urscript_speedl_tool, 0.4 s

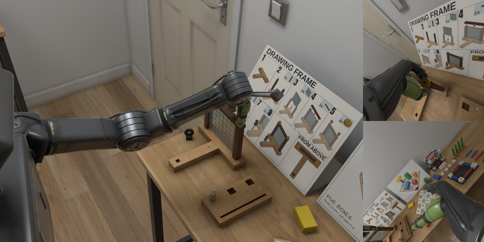R 168 703 341, 17 37 91, 92 27 -28, 96, tips 15 -12 123, 21 106 124, 4 106 125, -13 107 122, -28 104 102. L 171 853 937, 1 100 -1, -19 -1 -98, 26, tips 15 -26 124, 23 -67 125, 7 -68 126, -9 -40 66, -21 -39 60. Base. Camera 1052, -1 68 74, 100 1 0

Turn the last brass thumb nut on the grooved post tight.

speedl(in_tool([0.000, 0.001, -0.001, 0.00, 0.00, 0.00]), a=5) # right
rq_move(0) # right
set_thumb([0.000, 0.000, 0.000]) # right
set_index([0.000, 0.000, 0.000]) # right
set_middle([0.000, 0.000, 0.000]) # right
set_ring([0.000, 0.000, 0.000]) # right
set_little([0.000, 0.000, 0.000]) # right
speedl(in_tool([0.000, -0.002, 0.001, 0.00, -0.01, 0.56]), a=5) # left
rq_move(236) # left
set_thumb([0.005, -0.040, -0.012]) # left
set_index([-0.002, 0.014, -0.005]) # left
set_middle([-0.002, 0.013, -0.008]) # left
set_ring([0.000, 0.000, -0.008]) # left
set_little([0.002, -0.003, -0.009]) # left
set_base([0.000, 0.000, 0.000])
